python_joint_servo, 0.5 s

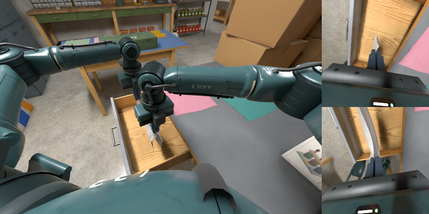R joints 93 -6 -94 92 -87 86 53, 338 123 913, 0 0 -100, 70 -71 0, 2. L joints 91 53 -92 100 91 -89 -88, 471 258 915, -1 0 -100, 71 -71 -1, 2. Torso joints 352. Base. Head 18 46. Camera 106 25 1281, 66 22 -72, 31 -95 0
right.servo_j([1.626, -0.104, -1.637, 1.601, -1.522, 1.495, 0.925])
right.gripper.move(0.002)
left.servo_j([1.585, 0.921, -1.600, 1.737, 1.586, -1.557, -1.543])
left.gripper.move(0.002)
torso.move(0.352)
base.move(0.000, 0.000, 0.000)
head.move(0.320, 0.799)

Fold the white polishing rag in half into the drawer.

right.servo_j([1.568, -0.260, -1.694, 1.499, -1.573, 1.445, 1.030])
left.servo_j([1.547, 1.041, -1.661, 1.798, 1.544, -1.472, -1.650])
left.gripper.move(0.001)
